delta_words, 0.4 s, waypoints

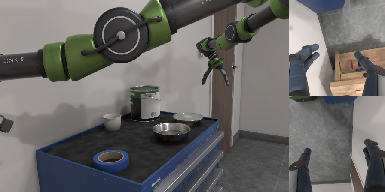R 420 256 1560, 0 100 0, -84 0 55, 126, tips 0 -75 146, 12 74 147, -12 74 147. L -331 272 453, 2 100 0, 67 -1 -74, 87, tips 0 53 146, 12 -52 147, -12 -52 147. Camera 382, -1 20 98, 100 3 0

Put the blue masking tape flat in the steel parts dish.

R right 0 tipaway 0 L right 14 down 20 away 63 cw 21 close 32t500482500i500518500m500518500
